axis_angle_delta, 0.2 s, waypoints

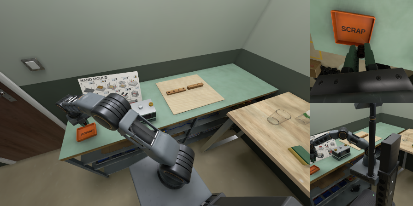R 531 359 119, 7 6 -100, 28 -96 -3, 16. Base. Head -28 48. Camera 10 130 696, 59 -32 -74, -47 -88 0

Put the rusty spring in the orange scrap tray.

position: 0.3 3.3 -4.6; rotation: -0.01 -0.23 0.97 3.0; gripper: 1.1
base: 0.0 0.0 0.1
head: 0.4 0.0
